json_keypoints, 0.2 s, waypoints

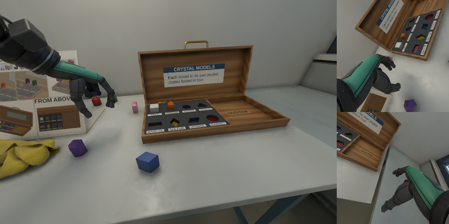R 520 -418 189, 1 0 -100, 100 1 1, 96, tips 15 -12 123, 23 106 124, 6 106 125, -10 40 66, -21 39 60. L 561 245 117, 1 2 -100, -91 41 0, 50, tips 15 -14 125, 24 -80 126, 6 -79 126, -10 -40 66, -21 -39 59. Base. Head 6 5. Camera 294 10 265, 85 10 -51, 9 -99 -5
{"right": {"points": [519.4, -417.7, 308.7, 462.4, -418.2, 188.2, 578.4, -417.4, 189.2], "thumb": [15.1, -12.3, 123.0], "index": [23.3, 105.5, 124.3], "middle": [6.1, 106.3, 125.3], "ring": [-10.1, 40.1, 66.4], "little": [-21.2, 39.0, 59.9]}, "left": {"points": [560.5, 242.6, 236.9, 529.4, 259.1, 116.9, 593.5, 230.1, 116.9], "thumb": [14.7, -14.2, 124.6], "index": [24.0, -79.7, 125.5], "middle": [6.2, -79.4, 125.6], "ring": [-9.7, -39.9, 66.5], "little": [-21.1, -39.5, 59.4]}, "base": [0.0, 0.0, 0.000], "head": [0.105, 0.086]}

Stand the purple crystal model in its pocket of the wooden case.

{"right": {"points": [519.2, -417.7, 308.8, 462.3, -418.3, 188.2, 578.3, -417.5, 189.3], "thumb": [14.9, -12.0, 123.1], "index": [22.6, 105.6, 124.3], "middle": [5.4, 106.3, 125.3], "ring": [-10.2, 40.3, 66.3], "little": [-20.9, 39.1, 59.9]}, "left": {"points": [518.2, 280.8, 230.3, 489.2, 303.2, 110.8, 546.5, 261.8, 109.9], "thumb": [14.8, -14.2, 124.6], "index": [24.0, -79.9, 125.6], "middle": [6.1, -79.4, 125.6], "ring": [-9.8, -39.8, 66.5], "little": [-20.8, -39.5, 59.5]}, "base": [-0.1, 0.1, 0.000]}
